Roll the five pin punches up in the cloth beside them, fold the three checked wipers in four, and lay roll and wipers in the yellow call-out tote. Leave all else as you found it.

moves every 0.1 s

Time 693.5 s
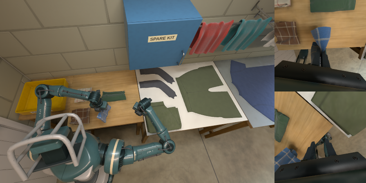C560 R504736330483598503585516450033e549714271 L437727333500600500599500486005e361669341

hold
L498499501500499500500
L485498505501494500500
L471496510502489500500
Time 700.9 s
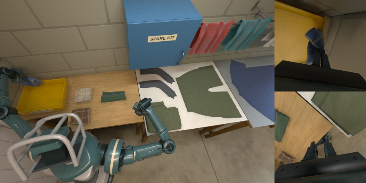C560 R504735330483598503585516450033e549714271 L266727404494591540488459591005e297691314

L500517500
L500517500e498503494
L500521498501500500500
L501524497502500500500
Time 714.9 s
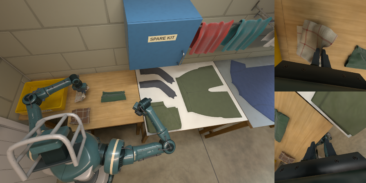C560 R504736330483598503585516450033e549714271 L380758388500600500600500506008e323697339

L499493500
L498486500
L497483500e499489498
L497484499
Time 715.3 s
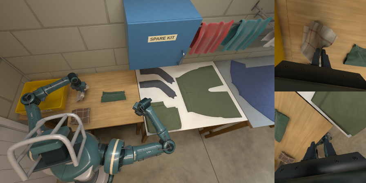C560 R504736330483599503585516450033e549714271 L379752389500600501600500506008e322694338

L497484499
L497485500
L498490500
hold
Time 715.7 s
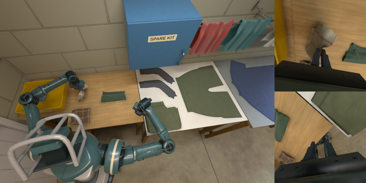C560 R504735330483598503585516450033e549714271 L378747388500600500600500506008e322692337

hold
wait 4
L501493500
L501486500
L500481501500503500500
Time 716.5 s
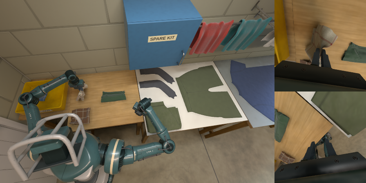C560 R504736330483598503585516450033e549714271 L378744388500600500600500506008e322691337

L499479501501506500500
L496478501501509500500
L493477501502513501500
L490476503502514501500
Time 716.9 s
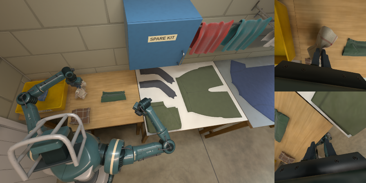C560 R504736330483598503585516450033e549714271 L376735389500600503600500492008e321688336

L486476504502514501500
L482476505502514501500
L480478505502515501500e492490492
L478480506502515501500
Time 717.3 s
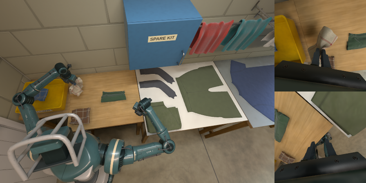C560 R504735330483598503585516450033e549714271 L369724391499600506596503471008e319684334

L475483506503514501500
L472486507503514502500
L470489508502514502500
L469492509502515502500
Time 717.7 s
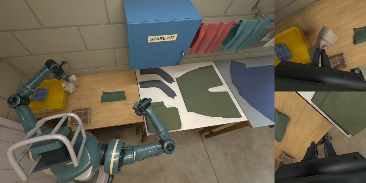C560 R504736330483598503585516450033e549714271 L357718394499599510587506452007e314683330

L468495509502515502500
L467498509502515502500
L467500509502514502500
L467501510503514502500e491500492
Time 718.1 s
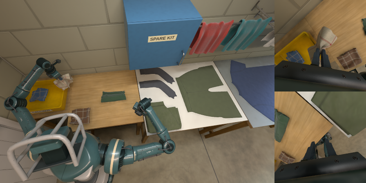C560 R504736330483598503585516450033e549714271 L342717399498599514574510434007e310685327

L467501510502515503500
L467500510502515503500
L468501510502514503500
L469501510503514503500
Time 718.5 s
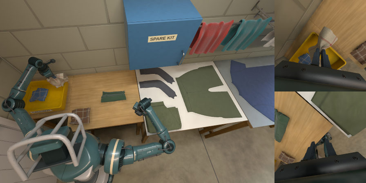C560 R504736330483598503585516450033e549714271 L328717403498599517558515420007e308685325

L470501509503515503500
L472503508502515503500
L474505508502514503500
L477506508503514504500
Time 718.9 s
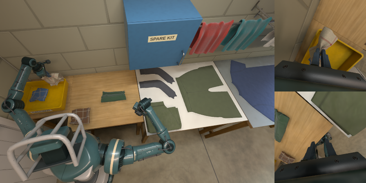C560 R504736330483598503585516450033e549714271 L315718407497598521539520410007e306687324

L479508507503514504500
L482510506502514504500
L484511505502514504500
L487512505502509502500
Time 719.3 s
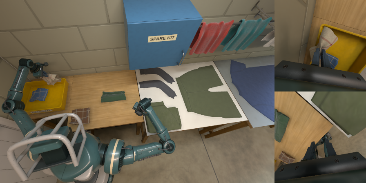C560 R504736330483598503585516450033e549714271 L307722410496597525517525405007e305689323

L489511504501505501500
L494507502
hold
hold
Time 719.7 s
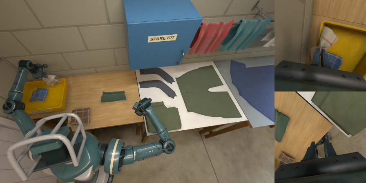C560 R504736330483598503585516450033e549714271 L304726411497597526513526404007e305690323

hold
hold
hold
hold
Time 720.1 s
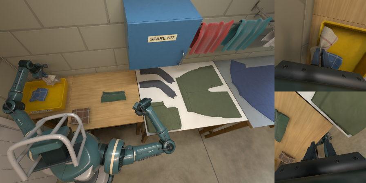C560 R504736330483598503585516450033e549714271 L304726411496597526513526404007e305690323

hold
hold
hold
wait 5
L499513506e503501504
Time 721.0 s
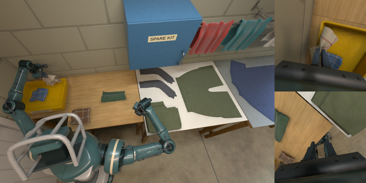C560 R504736330483598503585516450033e549714271 L304726411496597526513526404007e305690323

L498526511e505505507
L498532512
L498531510
L500526505
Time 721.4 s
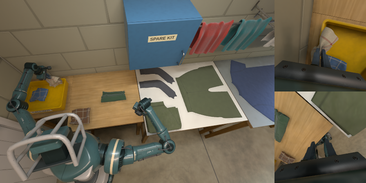C560 R504735330483598503585516450033e549714271 L303738416496597526513526404007e307694327

L500521500
L500516493
L502513488
L502512484
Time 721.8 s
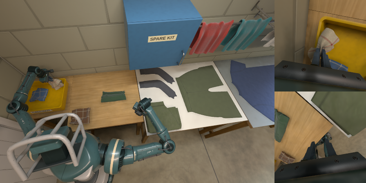C560 R504736330483598503585516450033e549714271 L304746413496597526513526404007e304697324

L503512481
L503512479
L503513478
L503514477
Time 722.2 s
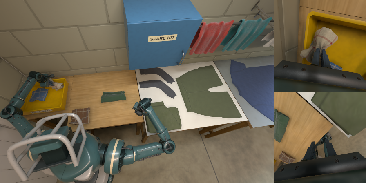C560 R504736330483598503585516450033e549714271 L305751404496596526513526404007e297700315

L504514477
L503514478499500500500
L503514479498500500500
L503515480497501499500
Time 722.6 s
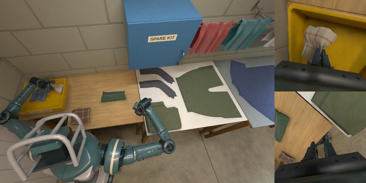C560 R504736330483598503585516450033e549714271 L306758394496597525513525404007e292702307

L503515481497501499500
L503514482
L503513483498500500500
L502513484497500500500
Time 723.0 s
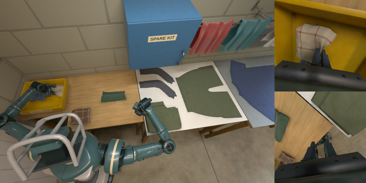C560 R504736330483598503585516450033e549714271 L307764387497598522513522403007e289703302

L502512486497500499500
L502510489497500499500
L502508491
L501506493498501500500
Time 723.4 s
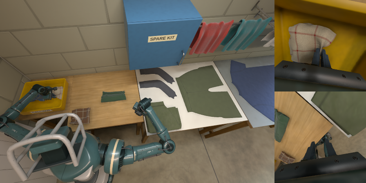C560 R504736330483598503585516450033e549714271 L308768381498598518514518403007e288704300

L500505494497501500500
hold
hold
hold
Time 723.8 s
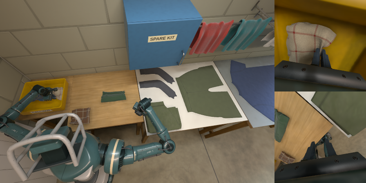C560 R504736330483598503585516450033e549714271 L308770380498599515513516402007e288704300

L500500499500500500505
L501500498499500500510
L501500497
L501500497499500499508
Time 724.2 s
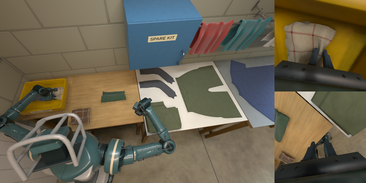C560 R504736330483598503585516450033e549714271 L308770379498599515513515402017e288704299

L500500496
L500500497499500500508
L500499497
L500499497499500500509
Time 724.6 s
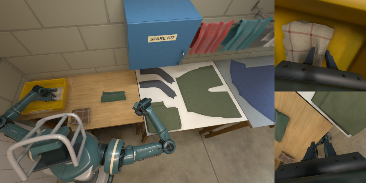C560 R504736330483598503585516450033e549714271 L308769377498599513513513402038e288704299

L500500497
L501499497499500500504
L501495497
L501491496500500500504
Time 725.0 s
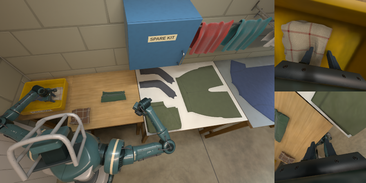C560 R504736330483598503585516450033e549714271 L309768376498599512513512402046e288703298

L500489495
L500487496500500500503
L502478496
L503468496500500500503
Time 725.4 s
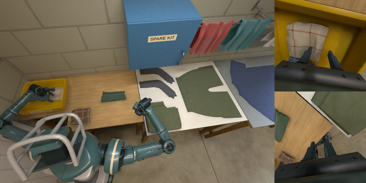C560 R504736330483598503585516450033e549714271 L309762374498599512513513402053e287703296

L503464496
L503465496
L501479497
hold
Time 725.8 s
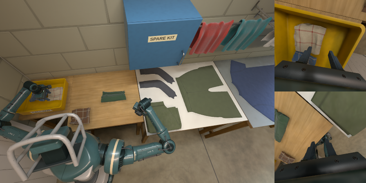C560 R504736330483598503585516450033e549714271 L310748373498599512513513402056e287701295

hold
hold
L505493499499494499500
L510486497499488499500
L515484495499486499500
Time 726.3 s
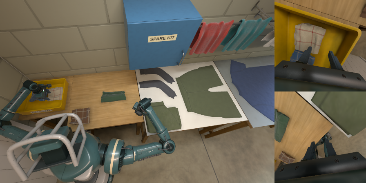C560 R504736330483598503585516450033e549714271 L312745372498599511522511403056e287701296

L517485493499486498500
L519486492499487498500
L522488491499487499503
L526491489499486499500
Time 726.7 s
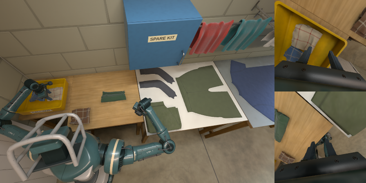C560 R504735330483599503585516450033e549714271 L321739369499600510542509410058e288700297

L528494488499486499500
L531496487499486499500
L533499485499486498500
L534503485499486498500
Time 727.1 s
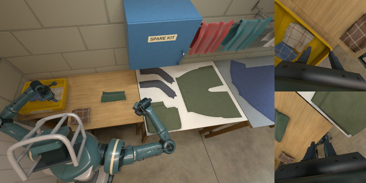C560 R504736330483598503585516450033e549714271 L334737363499600508561507421059e289699300

L536504484499486499500
L536505484499486499500
L536506484499486499500e507494514
L535507484499486499500e508494516
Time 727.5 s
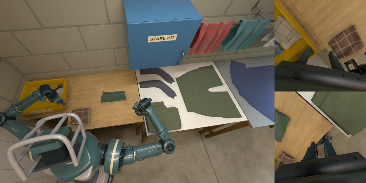C560 R504736330483599503585516450033e549714271 L350739355499600506576505435059e292698307

L535507484499486499503
L534509485499486498500
L532510486499486498500
L531511486499486499500
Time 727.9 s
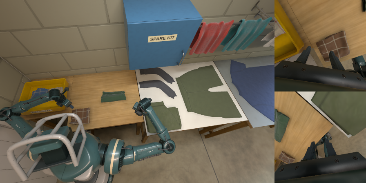C560 R504736330483598503585516450033e549714271 L365743348499600505588503453062e297697315

L530512487499486499500
L528513488499486499500
L527514489499486499500
L525514490499486499500
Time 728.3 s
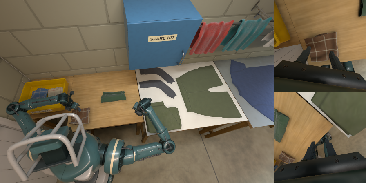C560 R504736330483599503585516450033e549714271 L378749342499600503596501473062e304698324

L523515491499486499500
L521515492499486499500
L519515493500486500503e515501514
L517514495499486500500e516502513
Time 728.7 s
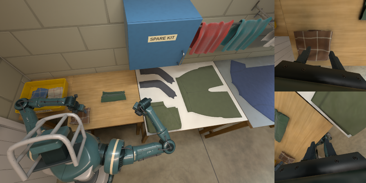C560 R504736330483599503585516450033e549714271 L387756339500600501600500494064e312700332

L514512496499487499500
L508507498500492499500
L502503499
hold
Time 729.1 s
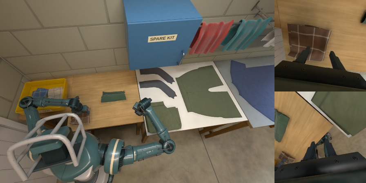C560 R504736330483598503585516450033e549714271 L391759337500600500600500506065e316702334

hold
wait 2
L500510499500499500500
L500520499
L499523499500499500500
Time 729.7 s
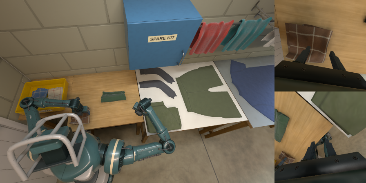C560 R504736330483598503585516450033e549714271 L391762337500600500600500507065e316704334

L500521500500498500500
L500516500
L500510500
L500506500
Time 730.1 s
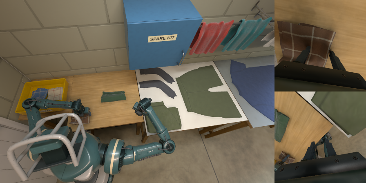C560 R504736330483598503585516450033e549714271 L391770337500600500600500509065e316708334

L500505500
L500503500
L500501500500500500494
L499501500
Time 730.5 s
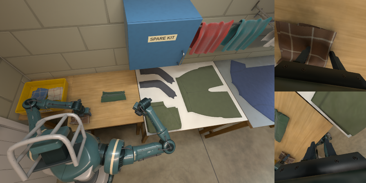C560 R504735330483598503585516450033e549714271 L391772337500600500600500509063e316708334

L499501500500500500491
L499501500
L499501500500500499493
hold
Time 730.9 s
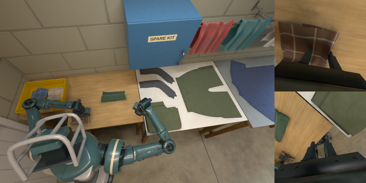C560 R504736330483598503585516450033e549714271 L390772337500600500600500509047e315708334

L499501499500500499494
L498501499
L498501500500500500495
hold
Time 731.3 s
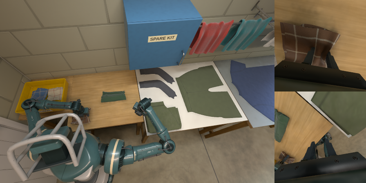C560 R504736330483598503585516450033e549714271 L390772337500600500600500509036e315708333

L499502500500500500494
L498501500
L498502500500500499494
hold
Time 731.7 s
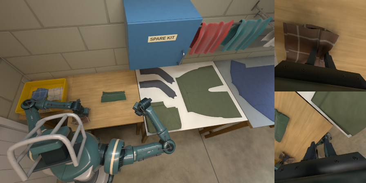C560 R504736330483598503585516450033e549714271 L389772337500600501600500509025e314708333

L499501500500500500494
L498501500
L498501500500500500494
hold
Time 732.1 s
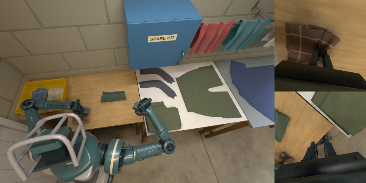C560 R504736330483598503585516450033e549714271 L388772337500600501600500509014e313708332

L499501500500500500495
L498501500
L498501500499500500497
hold
